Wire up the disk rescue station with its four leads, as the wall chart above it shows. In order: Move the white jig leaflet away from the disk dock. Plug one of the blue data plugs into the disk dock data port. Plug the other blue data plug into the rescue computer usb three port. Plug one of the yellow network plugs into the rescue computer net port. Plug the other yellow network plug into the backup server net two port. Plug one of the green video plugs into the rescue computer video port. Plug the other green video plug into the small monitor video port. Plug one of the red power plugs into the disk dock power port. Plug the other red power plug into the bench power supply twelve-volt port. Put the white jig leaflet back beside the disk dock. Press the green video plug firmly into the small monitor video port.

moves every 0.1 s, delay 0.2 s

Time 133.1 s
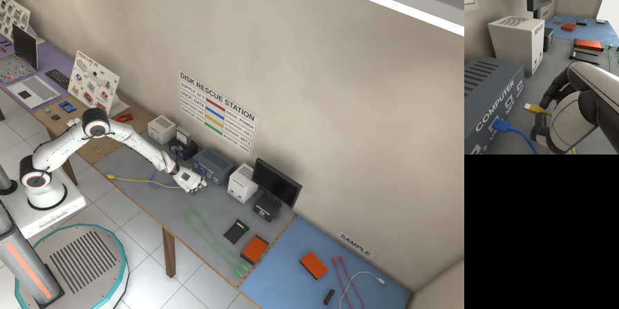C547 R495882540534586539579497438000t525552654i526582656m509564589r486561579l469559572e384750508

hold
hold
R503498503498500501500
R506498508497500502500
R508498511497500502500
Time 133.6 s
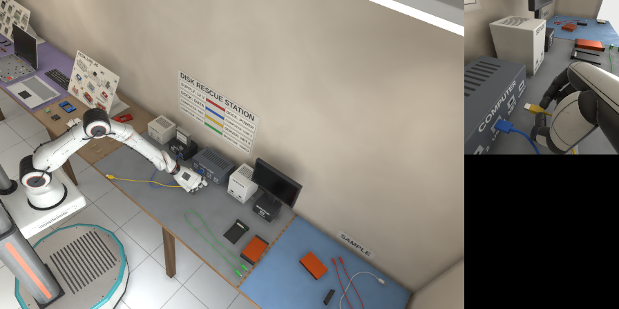C547 R495882541534586539578497438000t525552654i526582656m509564589r486561579l469559572e384750509

R507498510498501502500t503528484
R505498507
R503499505
R503499504
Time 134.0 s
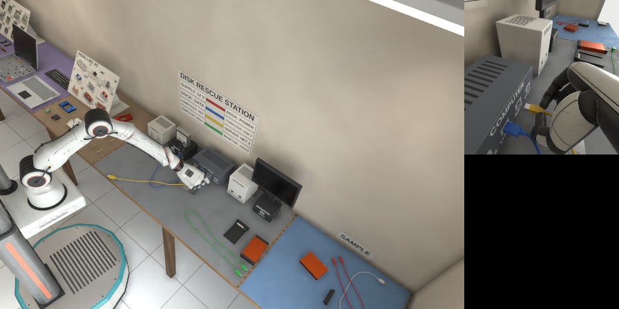C547 R498882545531588535578497438000t525552654i526582657m509564589r486561579l469559572e385753511

R503498503
R502498503500500500500
R502499503
R501499502
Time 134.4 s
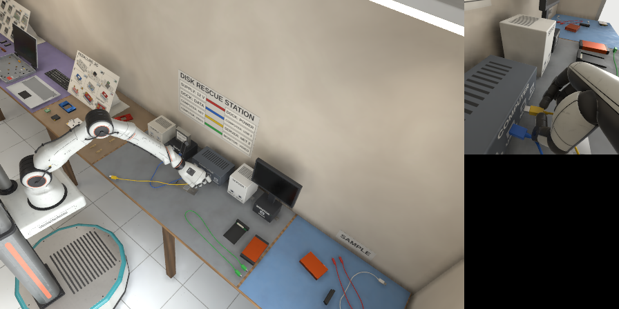C547 R500882546531588535578497438000t523552654i526583657m509564589r486561579l469559572e385754512

R500499501
hold
hold
R498499499
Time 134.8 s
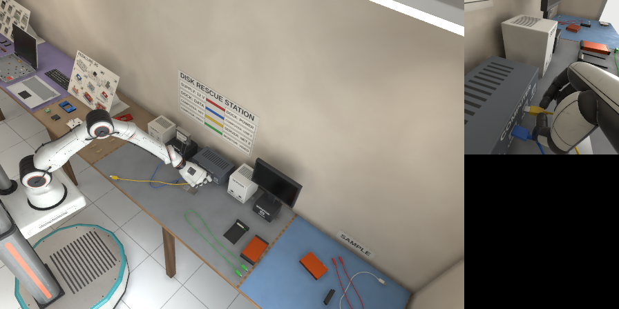C547 R500882547531588535578497438000t523552654i526583657m509564589r486561579l469559572e386754512

R496499497
R497499495
R500499495
R502498498
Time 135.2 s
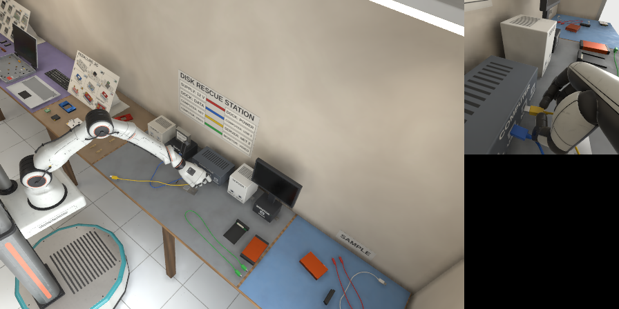C547 R500882546531588535578497438000t523552654i526583657m509564589r486561579l469559572e385753512

R502498501
R501499503
R501499503
hold
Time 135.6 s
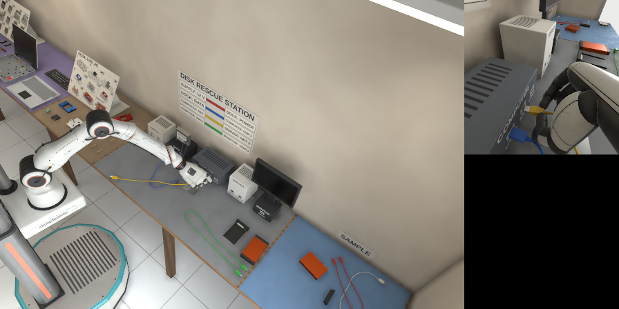C547 R501882546531588535578497438000t523552654i526583657m509564589r486561579l469559572e386754512

hold
R500499500
hold
R498499498
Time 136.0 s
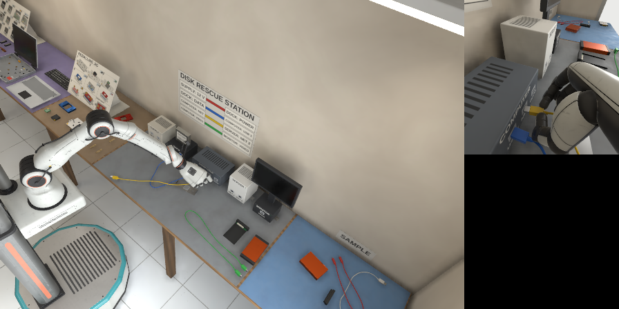C547 R501882546531588535578497438000t523552654i526583657m509564589r486561579l469559572e386754512

R496499496
R495499495
R496499496
R493499494501499498500
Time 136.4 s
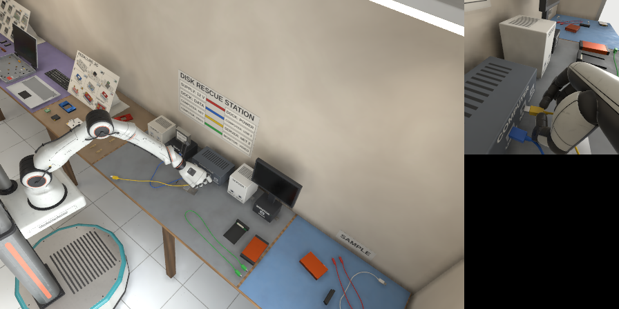C547 R500882545531588535578497438000t523552654i526583657m509564589r486561579l469559572e386753511

R488501490503498497500
R489501491504498497500
R495500496
hold
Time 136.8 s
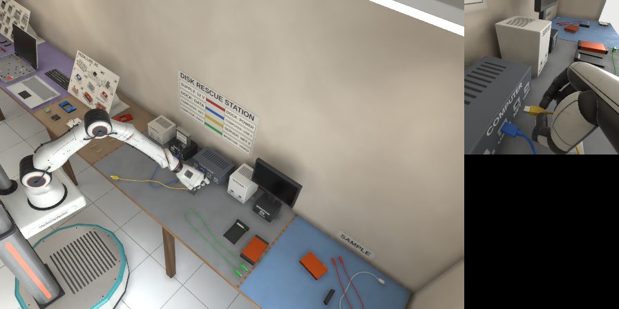C547 R497882542533586539579497439000t523552654i526583657m509564589r486561579l469559572e385751509

hold
R502498503500506501500
R504498506499511502500
R504498508498512502500
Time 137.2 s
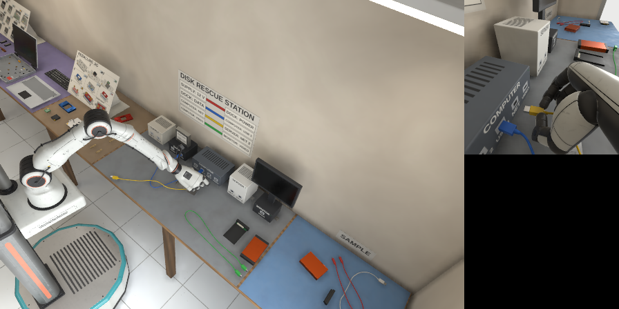C547 R497882543534586538577497437000t523552654i526583657m509564589r486561579l469559572e385751510

R503498508499511502500
R503499506499507502500
R503499505
R502499504
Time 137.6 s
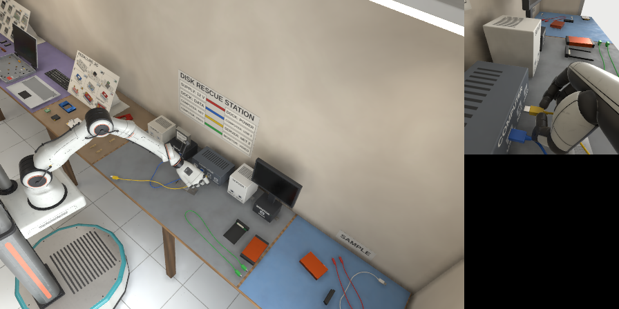C547 R499881545537587532567499426000t523552654i526583657m509564589r486561579l469559572e385754515

R502499503
R502499504
R502499504
hold
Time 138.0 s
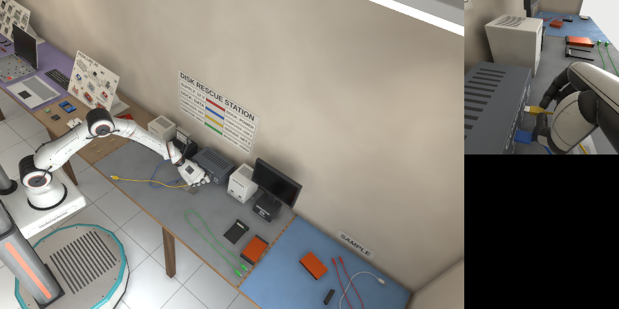C547 R500882547537588531567499426000t523553654i526583657m509564589r486561579l469559572e385756516

R501499502
hold
hold
R499498500
R497498498
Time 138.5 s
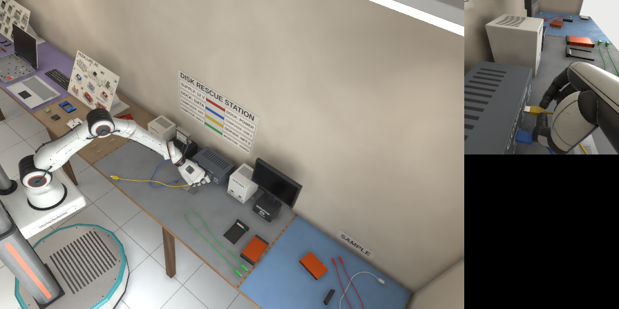C547 R500882547537588531567499426000t523553654i526583657m509564589r486561579l469559572e385756516

hold
R498499498
R499499499
R500499501
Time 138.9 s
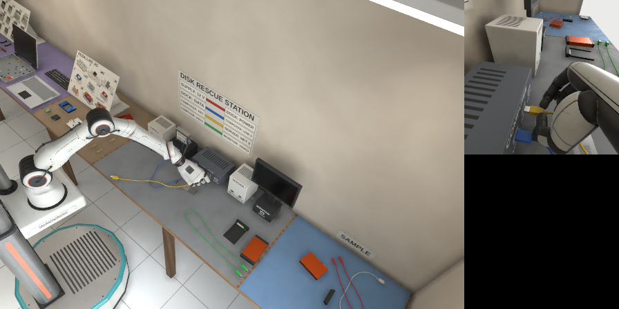C547 R500882547537588531567498426000t523552654i526583657m509564589r486561579l469559572e385755515

R502499502
R502499503
hold
hold
R500498500
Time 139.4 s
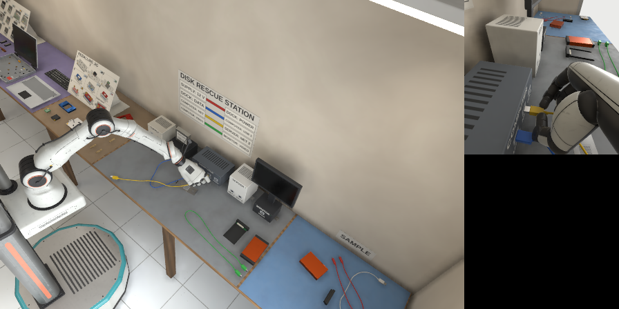C547 R500882547537588531567498426000t523553654i526583657m509564589r486561579l469559572e385756516

R498498498
R497498497
R497497498
R499497500
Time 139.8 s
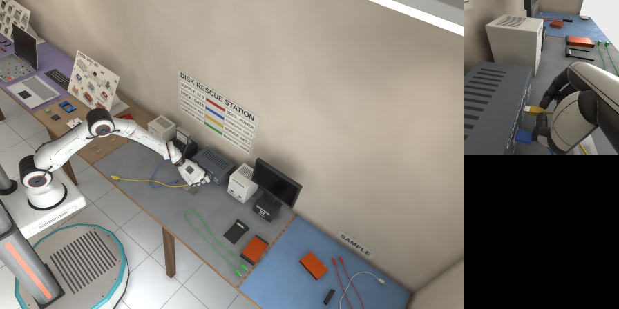C547 R500881547537588531567498426000t523552654i526583657m509564589r486561579l469559572e385755515

R501498502
R502500502
R502500502
hold
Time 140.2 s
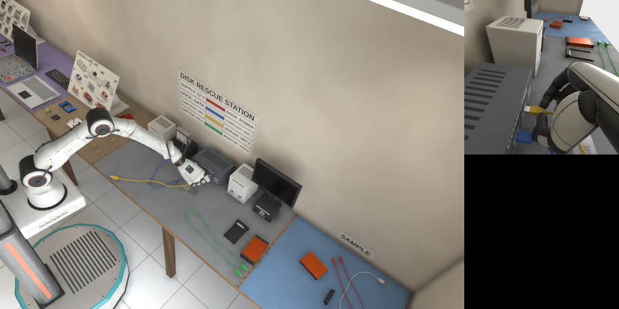C547 R500881547537588531567498426000t523552654i526583657m509564589r486561579l469559572e385755516

R501498503
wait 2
R499498500
R498498498
R498500497
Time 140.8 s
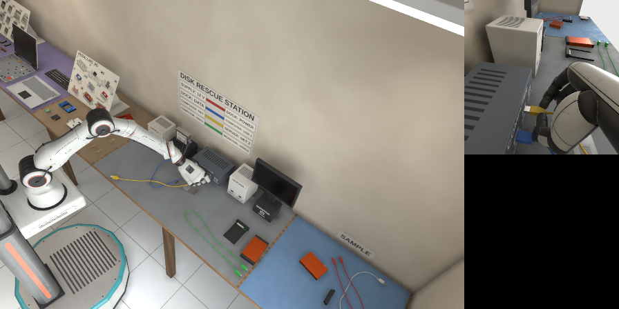C547 R500881547537588531567498426000t523553654i526583657m509564589r486561579l469559572e385755516

R498502497
R500502499
R501500501
R502499502
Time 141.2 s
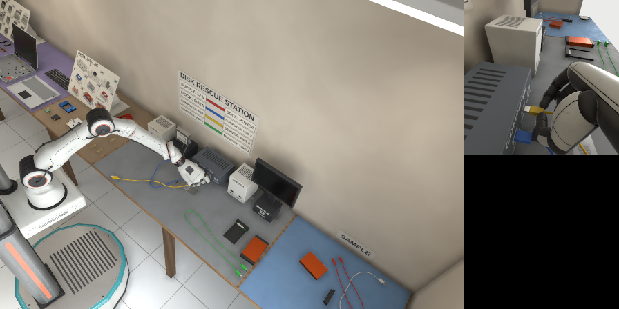C547 R500882546537588531567498426000t523552654i526583657m509564589r486561579l469559572e385756515

R502498503
R501499502
hold
hold
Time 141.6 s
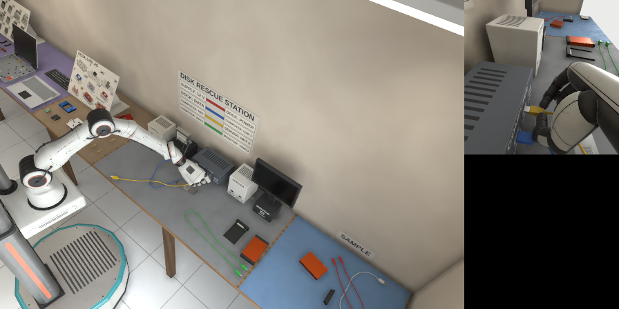C547 R501882547537588531567499426000t523552654i526583657m509564589r486561579l469559572e386756516

R502498503500501499500
R504498506
R505498508500501500500
R505498508
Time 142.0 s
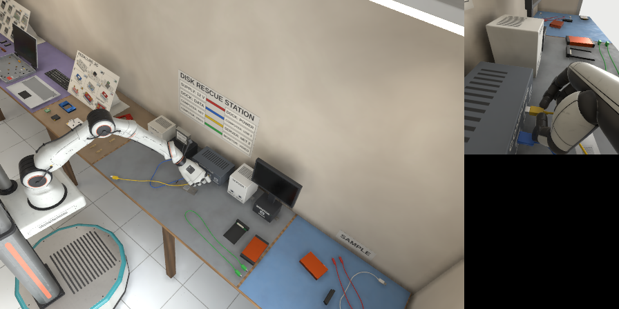C547 R502882548537588531566498425000t522553654i526583657m509564589r486561579l469559572e386757516

R505498509
R504498508500501499500
R504498508
hold
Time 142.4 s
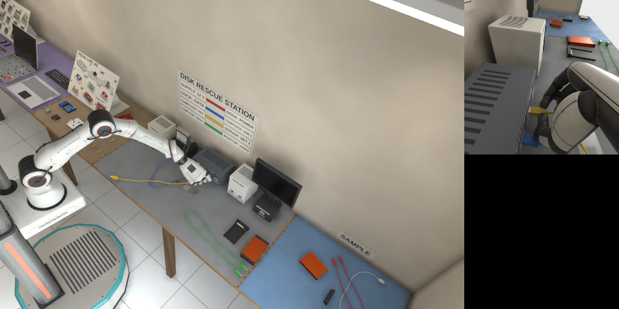C547 R503881549537588530565499424000t520553653i526583657m509564589r486561579l469559572e386758517

hold
hold
R500498502500499499500
R499498500
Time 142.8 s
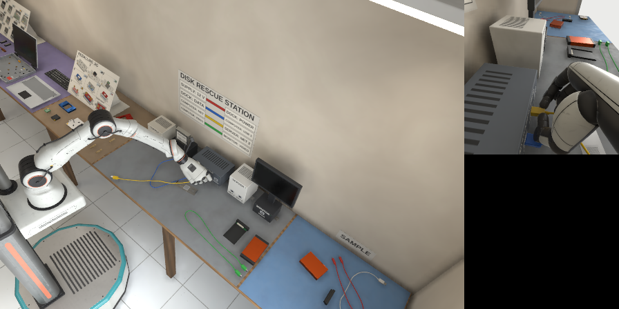C547 R503881550537588530565499424000t520553653i526583657m509564589r486561579l469559572e386758517

R498499499500499500500
R498498498
hold
R498499499
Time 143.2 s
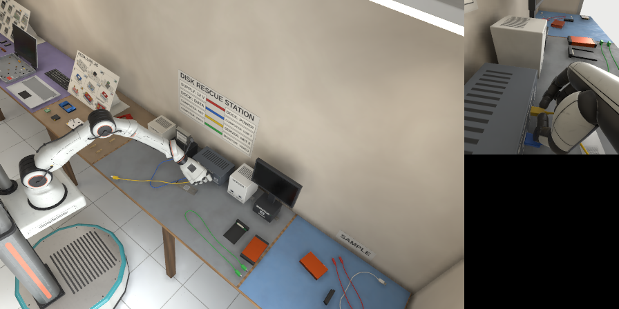C547 R503881549537588531566499425000t521553654i526583657m509564589r486561579l469559572e386757517

hold
hold
hold
hold
R499498499500500499500
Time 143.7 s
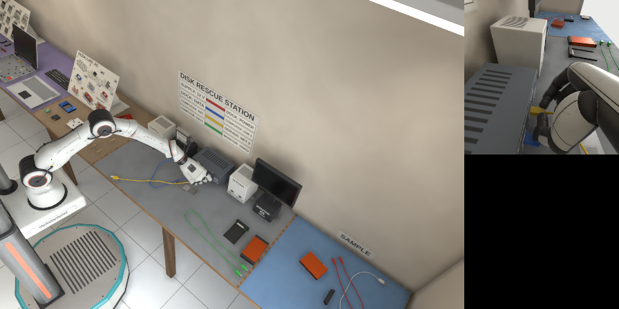C547 R503881549537588531566499425000t522553654i526582657m509564589r486561579l469559572e386757517

Rt503515493i503484492
R500499500t500501499i500498499
Rt500499500i500501500
Rt500499500i499502500
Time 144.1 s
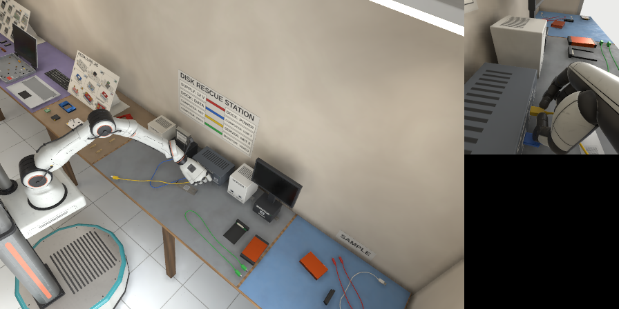C547 R503881549537587531566499425000t522553654i527582657m509564589r486561579l469559572e386758517

Rt500498500i500502500
R499498500i500502500
R499497500t501491501i499507499m500499505r500498503l500499502
R499497500t502484501i498511499m500498510r501495505l501497508
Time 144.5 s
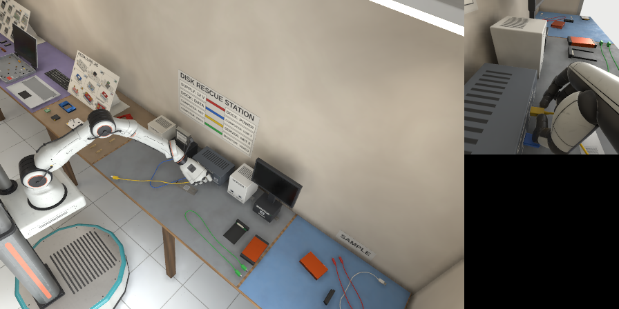C547 R503881549537587531566498425003t521550654i526586658m509564589r486561579l469559572e386757517

R499495499500499500500t502488501m500498511r500498509l501498505
R499491498500497500500t501495500i499504500m499500509r500499506l502497505
R496485495500493500500m499500506l501498504
R492477493500488500500r500500503
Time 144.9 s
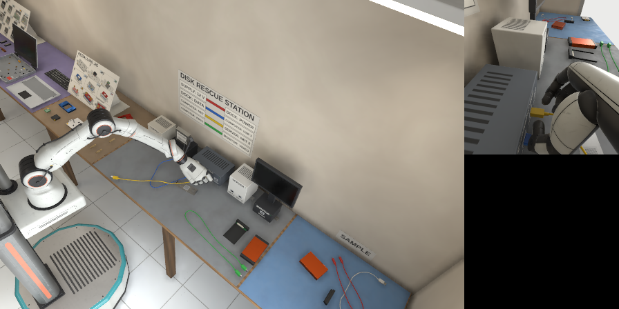C547 R503879549537587532568498427021t524536655i524596657m509561601r486557588l469556579e385756516

R487476492500486500500t500501500m500500502r500500503l500500503
R480482494500486500500r500500503
R476488496500486500500r500500503l501501502
R476492497500487500500
